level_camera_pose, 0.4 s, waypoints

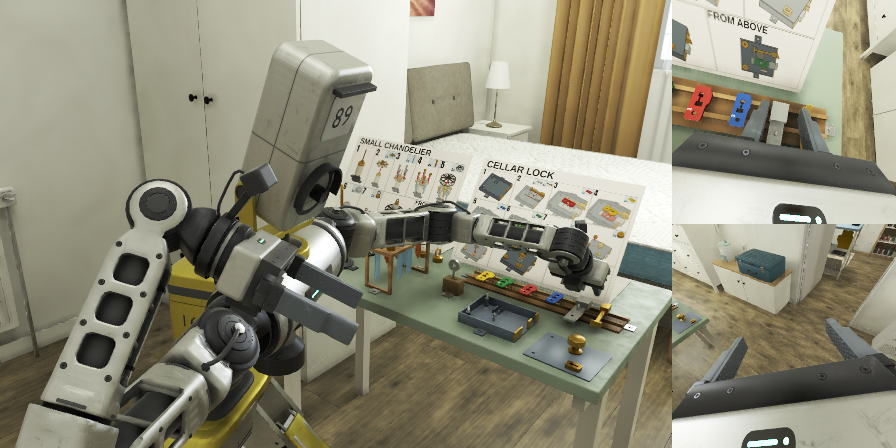R 11 281 514, 89 42 -17, -8 -22 -97, 110. L 564 581 1178, 48 70 53, 75 0 -67, 41. Base. Camera 652, 0 34 94, 100 0 0
R503570379589542483492478403110 L641645544548570553575500433041 B500500500

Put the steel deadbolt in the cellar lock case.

L640648545548570553575500433041
